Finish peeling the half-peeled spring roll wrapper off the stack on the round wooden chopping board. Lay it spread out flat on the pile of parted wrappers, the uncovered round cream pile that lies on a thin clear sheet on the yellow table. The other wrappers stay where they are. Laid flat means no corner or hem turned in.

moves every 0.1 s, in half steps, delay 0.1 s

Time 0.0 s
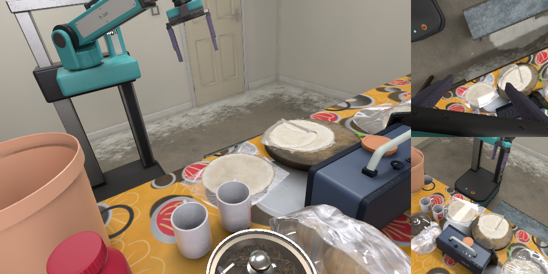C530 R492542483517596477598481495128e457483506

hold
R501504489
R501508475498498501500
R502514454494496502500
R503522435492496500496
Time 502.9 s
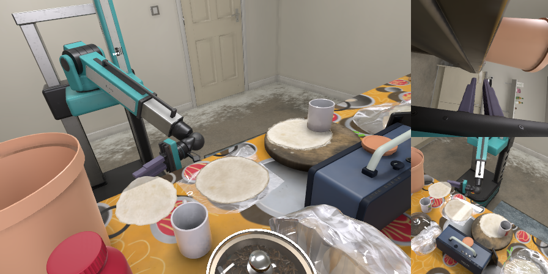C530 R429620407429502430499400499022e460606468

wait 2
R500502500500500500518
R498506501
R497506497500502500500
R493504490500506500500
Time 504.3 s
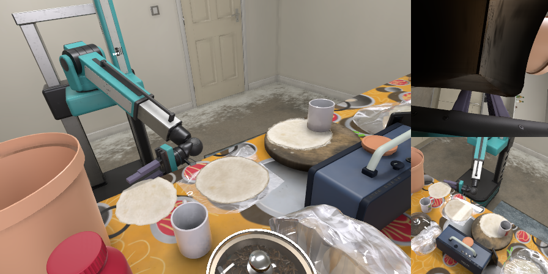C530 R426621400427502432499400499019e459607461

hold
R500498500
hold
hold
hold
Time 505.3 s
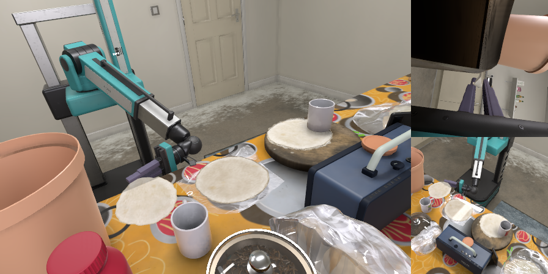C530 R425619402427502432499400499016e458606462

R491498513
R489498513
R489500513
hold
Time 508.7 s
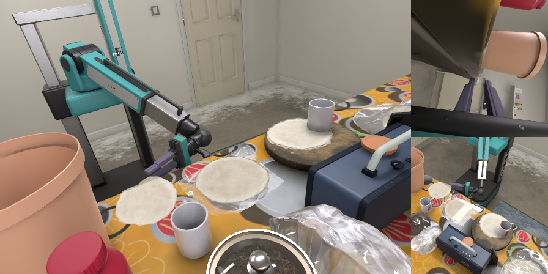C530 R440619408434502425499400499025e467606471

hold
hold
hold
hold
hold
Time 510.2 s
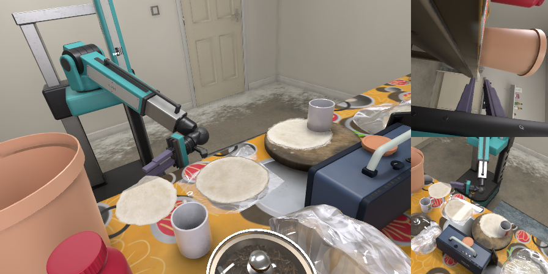C530 R437618410434502425499400499022e465605474

R504498505493500491511
R508496512485500483521
R508496514481500478500
R506496515481500478522
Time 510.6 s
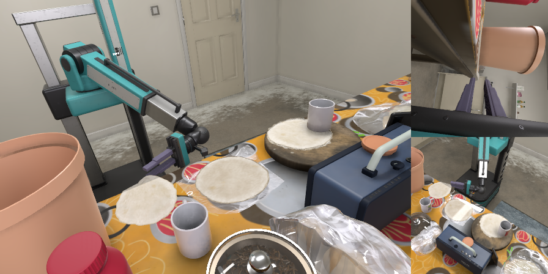C530 R438618412434502425493400504032e465605475

R504494515479502477500
R503496518478502475513
R502496516478500475500
R500496516478500475514
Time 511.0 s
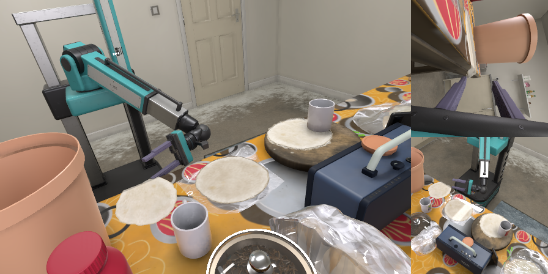C530 R439617415434502425477405519067e466604478

R500496516478502473500
R499498519475504472515
R498498521473504472500
R498500521473504472509
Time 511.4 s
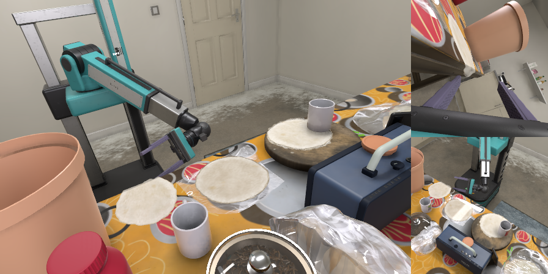C530 R439616419433502425459415534096e466603481

R497504519475504472500
R494508516475504472506
R494510514473506472500
R495512512473506472506
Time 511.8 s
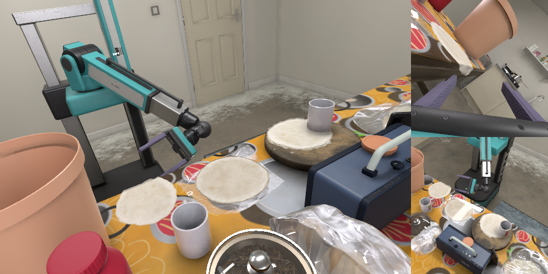C530 R439616422432502427446431548111e466604483

R497514511473506472500
R499516511473506472503
R500518508474506474500
R501518504477508475500
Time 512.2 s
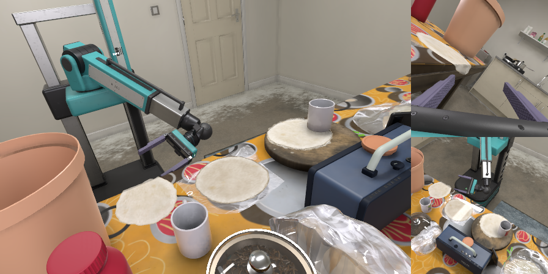C530 R438619425429502429436457564120e468606484

R502516501480506479500
R504514499481504483500
R503512497483504484500
R503512495483504484500
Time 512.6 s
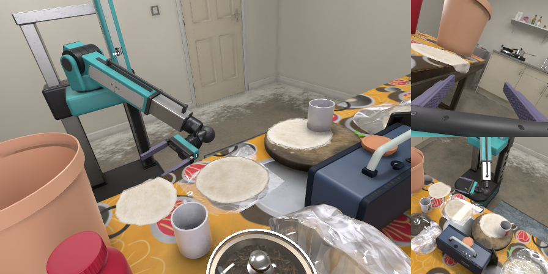C530 R438623426427502432434476571120e470610482

R502510493486504485500
R502510493486504487500
R502508491489502489500
R500508492489502491500
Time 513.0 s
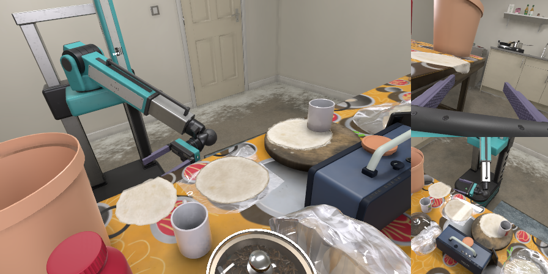C530 R439625424425502434434494575120e472612480

R500504494
hold
hold
hold
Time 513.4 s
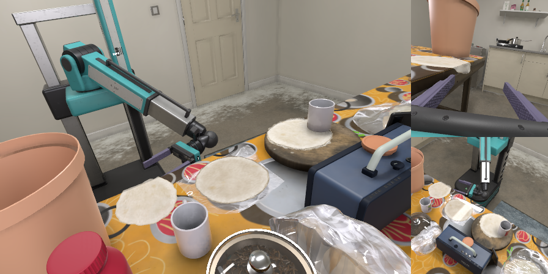C530 R439626423424502435435500576120e473613478

R495500495
R489500491
R485500490
R485500490500502500500
R484500488
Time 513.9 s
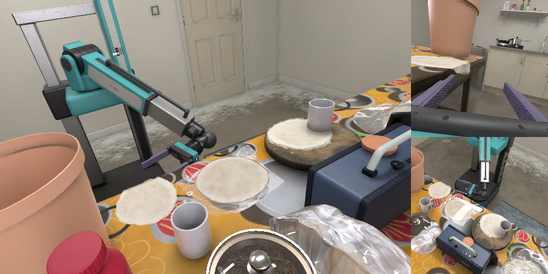C530 R437626422424502435435500576120e471613477

R482500488
R480500489
R478500488
R478500488500502500500
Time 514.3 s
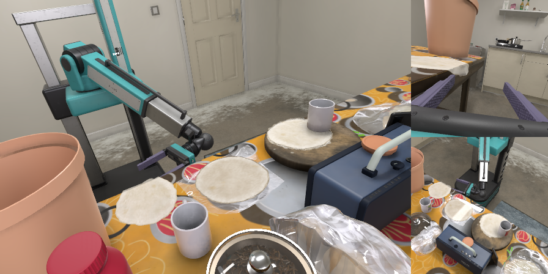C530 R433626420424502436436500576120e468612475

R475500486
R475500486
R473500485
R473500485
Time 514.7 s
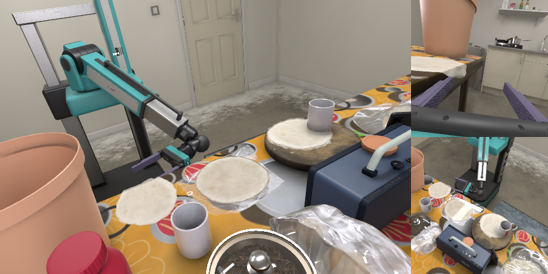C530 R429626417423502436436500577120e464612473

R473500485
R473500487
R475500486
R477500486
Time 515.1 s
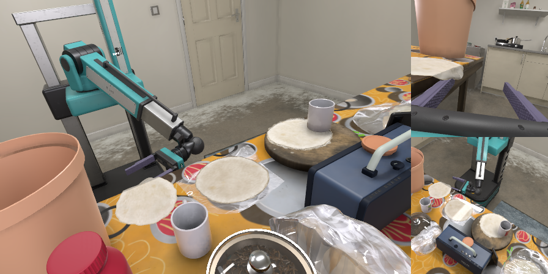C530 R424626415423502436436500577120e459612470

R478500488
R478500488
R478500488
hold
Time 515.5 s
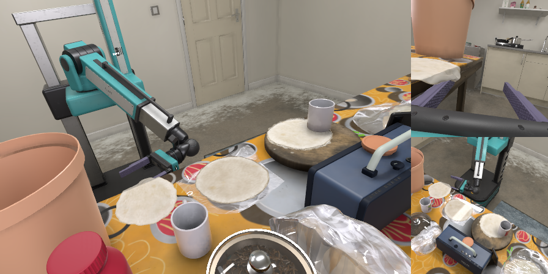C530 R418626412423502436436500577120e455612468

R495500497
hold
hold
R498492499511500509500
R498482499522498519500
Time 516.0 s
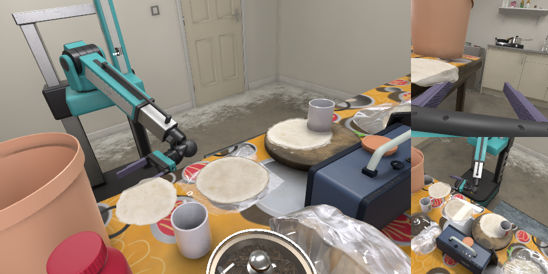C530 R417626411423502436436500577120e453612468

R498478501527498523500
R500478500527498523500
R501478498527498523500
R501480496527498523497
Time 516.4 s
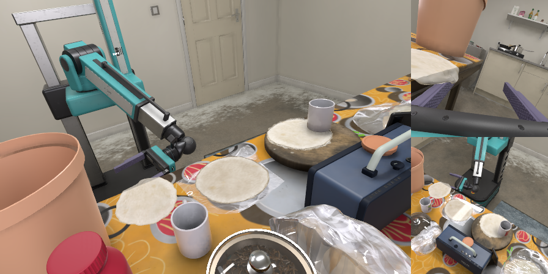C530 R416622411424502435437477574120e452608468

R503480495527498523500
R505480495527498523500
R506480492525498524500
R506482490525498524493
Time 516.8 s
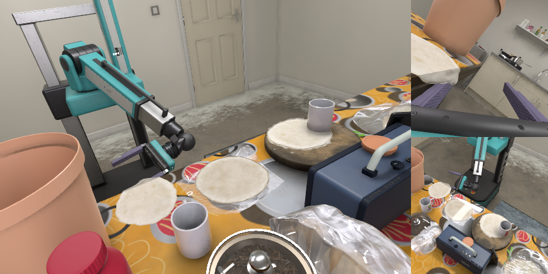C530 R417618410424502435442452566116e452604468

R507484490527498523500
R509486487527498523494
R511488487525498524500
R511490487525498524493
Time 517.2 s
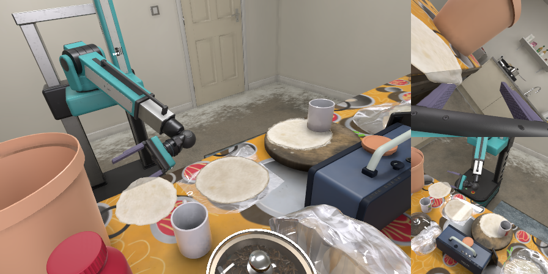C530 R418615408425502434450434555103e453601467

R511492487525498524500
R511492487525498522492
R511494487525498522500
R511498487525498522490
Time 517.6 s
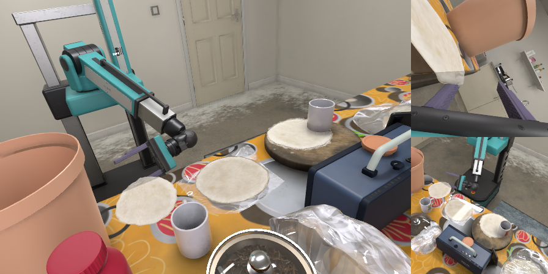C530 R421613405426502433463415538088e455600465

R510500485525498522500
R511502487523498523490
R509502487520498521500
R507506490520498519490
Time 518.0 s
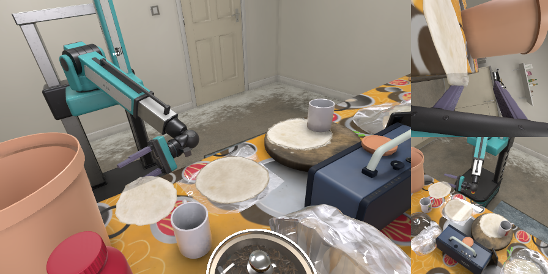C530 R423613402426502433478405522069e457600462

R506506492517498516500
R507508494514498513489
R507510494511498511500
R505510495511498509488
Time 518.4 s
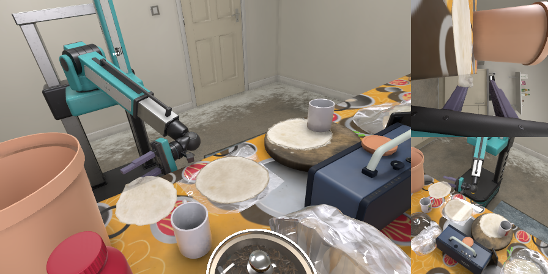C530 R424614400427502432489401509048e458602461

R503510495511498509500
R501512498508498508488
R501514498508498506500
R501512498505498505500
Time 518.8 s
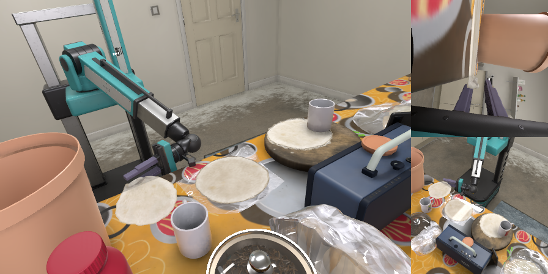C530 R425616399428502431496400502024e458604461

R500506500503498503500
R500502500
hold
hold
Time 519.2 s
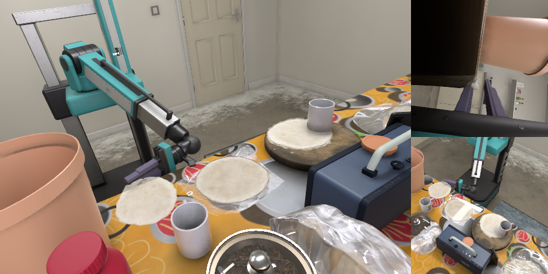C530 R425618399428502430499400499024e458605461

R500504500500500500488
R500508500500500500483
R500510500
R500508500
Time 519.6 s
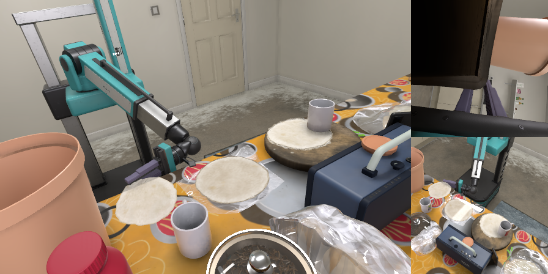C530 R425619399428502430499400499024e458606461

hold
R500500500500500500497
hold
R500500500500500500505
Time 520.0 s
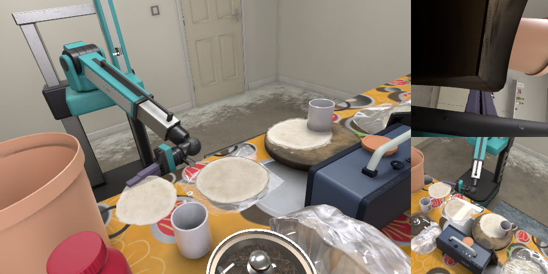C530 R425620399428502430499400499002e458607461

hold
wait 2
R500500500500500500497
hold
hold
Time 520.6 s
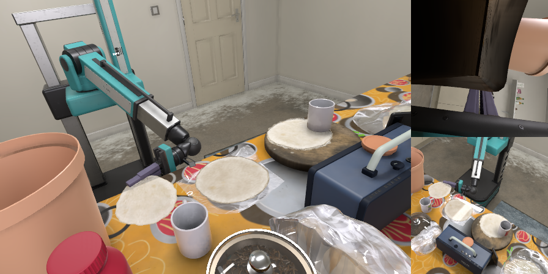C530 R425620399428502430499400499004e458607461

R499500502500500500509
R496500507
R496500509
R496500509
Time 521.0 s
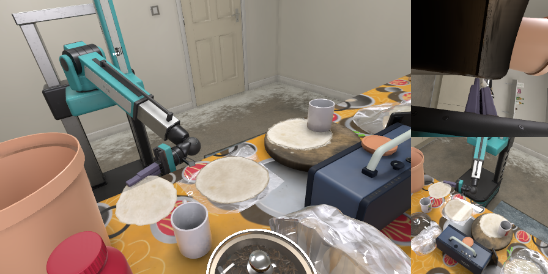C530 R425620400428502430499400499003e457607462

R496500507
R494500508
hold
hold
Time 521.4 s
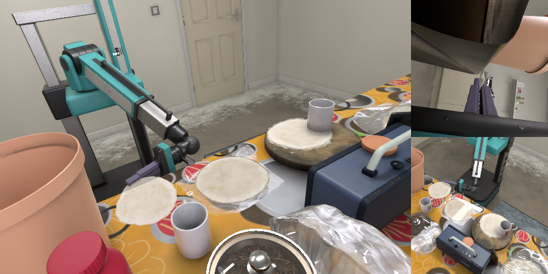C530 R424620402428502430499400499003e456607463

hold
R499498502
R498498507
R496500507
R496500507
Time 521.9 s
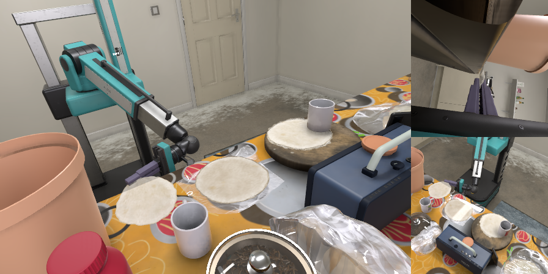C530 R424620402428502430499400499003e456606464

R497500505
hold
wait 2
R500500500500500500495
R501498498502500501500
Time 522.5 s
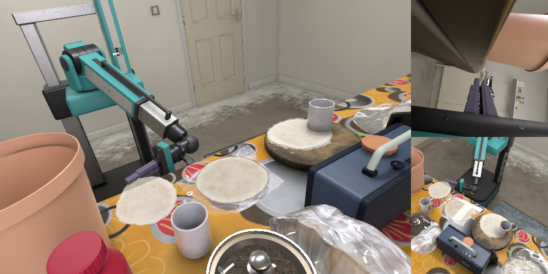C530 R423620403428502430499400499003e455606465

R501492498511500509500
R501484498517500518500
R501478496520500521500
R503478495523500523500
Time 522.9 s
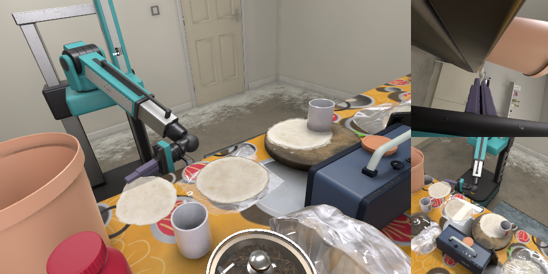C530 R423618403428502430507401490002e456605464

R504478493523498525500
R504478493523498525500
R504478493523500525500
R506480490523500525500
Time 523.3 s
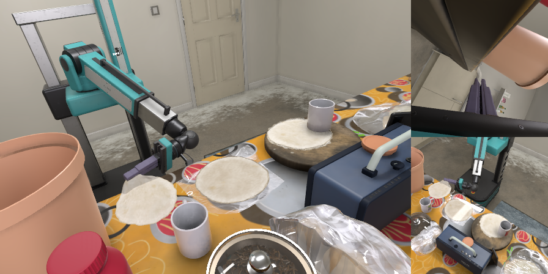C530 R424613401428502430523406474002e456601464

R506480490525500524500
R507478488525498524500
R507478488525498524500
R509480487524500526500
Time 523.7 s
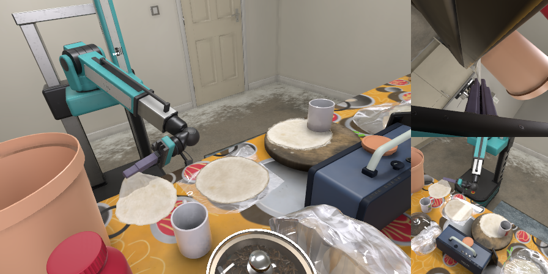C530 R425609399428502430539418458002e457597462

R511480487524500526500
R510478485526498526500
R510476485526498526500
R510478485526498526500
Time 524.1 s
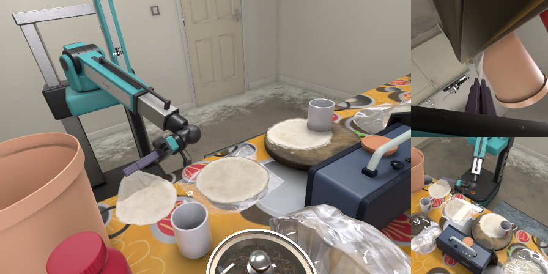C530 R427604396428502430553436444002e459594459

R512478482526500526500
R514476482527500528500
R514476482526500526500
R514476482525498524500
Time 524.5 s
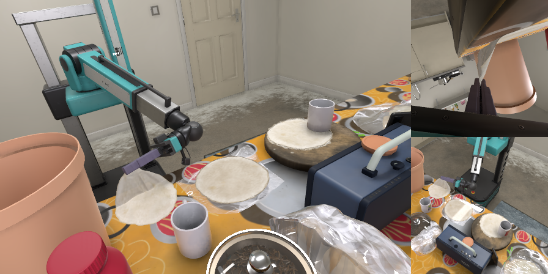C530 R430600393428501431563459434002e461590456

R514476482523498523500
R514476482520498519500
R514476482517500518500
R514474482515500517500
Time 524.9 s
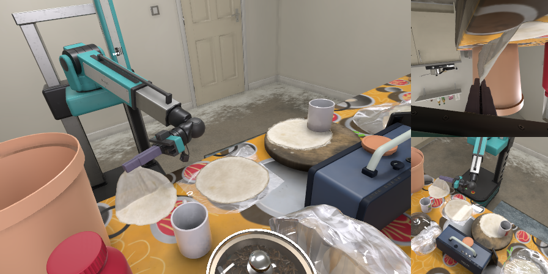C530 R433595389428502430568480430002e464586453

R513474480514500515500
R513476480514498513500
R513474480512498513500
R514476482509500510500
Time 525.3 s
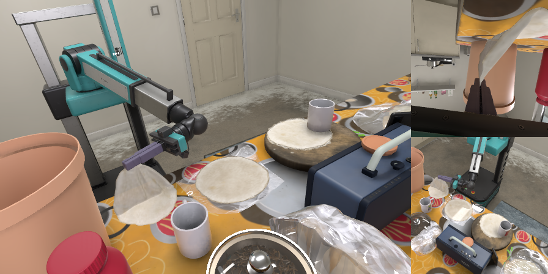C530 R435589385428502430570495428002e467581449

R509484489506500507500
hold
hold
R500500500
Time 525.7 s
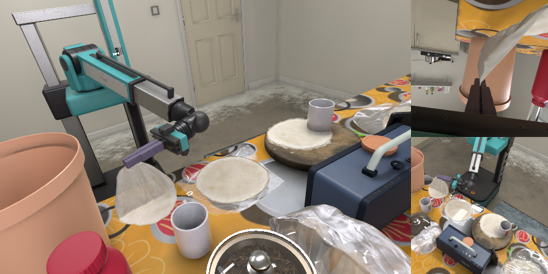C530 R437587383428502430570500428002e468579447

hold
hold
hold
hold
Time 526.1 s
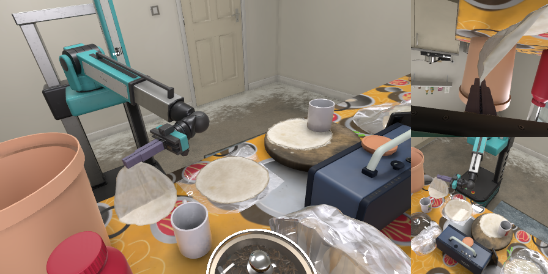C530 R437587383428502430570500428002e468579447

hold
hold
hold
hold
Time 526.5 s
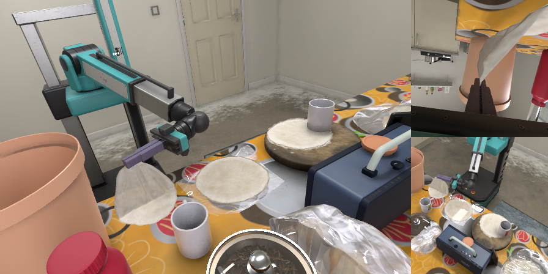C530 R437587383428502430570500428002e468579447

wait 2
R495506505499500498500
R491510511497500497500
R488514516495500495500
R488516516494502493500
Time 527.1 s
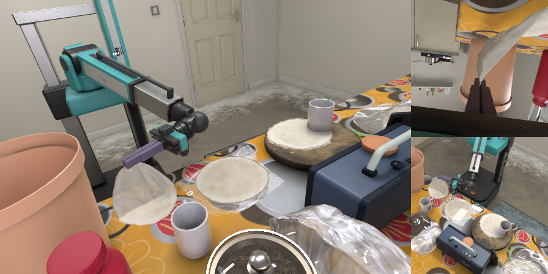C530 R436588384429502430570498429002e467579448

R488518516492502492500
R490518515491500490500
R490520517489500489500
R488520518486502485500
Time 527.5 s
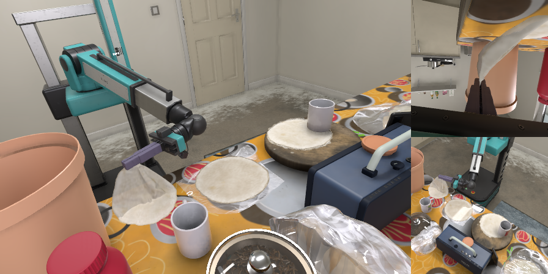C530 R434591387428502430569490429002e465582451

R488522516483502482500
R488524516480500479500
R488524516477500477500
R488524518477500477500
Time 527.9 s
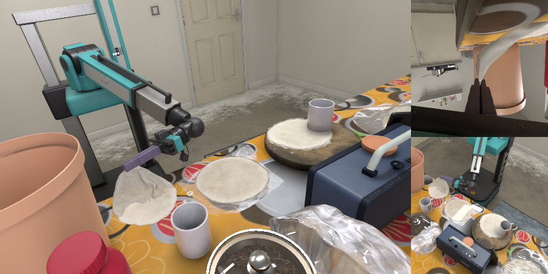C530 R431596391428502430567473431002e463586454

R490524517477502477500
R490522515477502475500
R490522515477502475500
R488522516477500475500
